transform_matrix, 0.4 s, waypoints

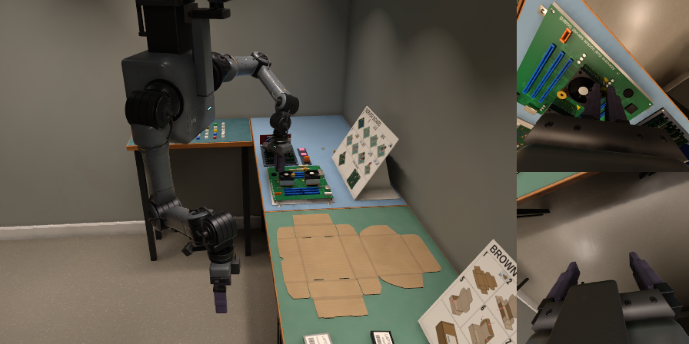R 313 -448 99, 0 0 -100, 24 -97 0, 94. L 271 354 86, 0 0 -100, -79 61 0, 14. Base. Camera 656 -1265 897, -25 86 -45, 96 28 -1
right matrix: 0.971 0.239 0.003 0.313 0.239 -0.971 -0.004 -0.448 0.002 0.004 -1.000 0.099; gripper: 0.094
left matrix: -0.613 -0.790 -0.002 0.271 -0.790 0.613 -0.005 0.354 0.005 -0.001 -1.000 0.086; gripper: 0.014
base: 0.000 0.000 0.000

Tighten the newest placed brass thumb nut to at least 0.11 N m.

right matrix: 0.971 0.239 0.003 0.313 0.239 -0.971 -0.004 -0.447 0.002 0.004 -1.000 0.099
left matrix: -0.614 -0.790 -0.002 0.271 -0.790 0.614 -0.004 0.355 0.004 -0.001 -1.000 0.087; gripper: 0.029
